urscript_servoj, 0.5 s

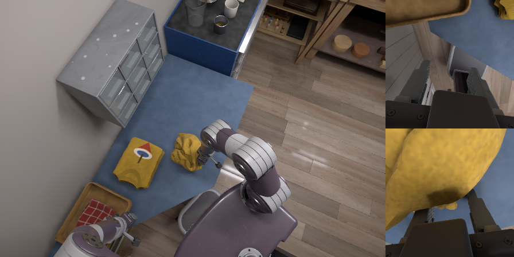R joints 6 42 75 63 -17 -2 2, 323 -213 781, 1 1 -100, 17 -99 -1, 54. L joints 13 34 19 124 0 4 -13, 341 252 972, 0 0 -100, 0 -100 0, 62. Torso joints 839. Base. Camera 205 1 1957, 23 -23 -94, -71 -70 0
servoj([0.1002, 0.7383, 1.3143, 1.1075, -0.3042, -0.0299, 0.0368]) # right
rq_move(107) # right
servoj([0.2201, 0.5861, 0.3329, 2.1562, 0.0018, 0.0671, -0.2217]) # left
rq_move(87) # left
set_torso([0.839])
set_base([0.000, 0.000, 0.0000])

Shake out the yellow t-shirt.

servoj([0.1003, 0.7623, 1.3264, 1.0649, -0.2727, -0.0178, 0.0057]) # right
rq_move(128) # right
servoj([0.2162, 0.5843, 0.3304, 2.1552, -0.0109, 0.0733, -0.2052]) # left
set_torso([0.838])
set_base([0.000, 0.000, -0.0001])
